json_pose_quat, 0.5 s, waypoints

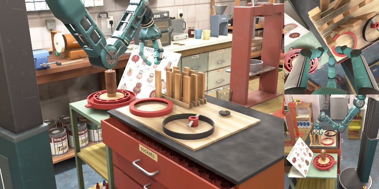R 524 -52 180, -6 -21 -98, -94 -30 13, 25, tips 0 -21 152, 18 10 152, -18 10 152. Base. Camera -541 -871 481, 73 61 -32, 63 -77 -4
{"arm": {"position": [0.524, -0.052, 0.180], "rotation": [0.105, 0.806, -0.581, 0.036], "gripper": 0.025, "thumb": [0.000, -0.021, 0.152], "index": [0.018, 0.010, 0.152], "middle": [-0.018, 0.010, 0.152]}, "base": [0.000, 0.000, 0.000]}

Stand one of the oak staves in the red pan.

{"arm": {"position": [0.525, -0.074, 0.163], "rotation": [0.121, 0.778, -0.615, 0.049], "thumb": [0.000, -0.021, 0.153], "middle": [-0.018, 0.011, 0.152]}}
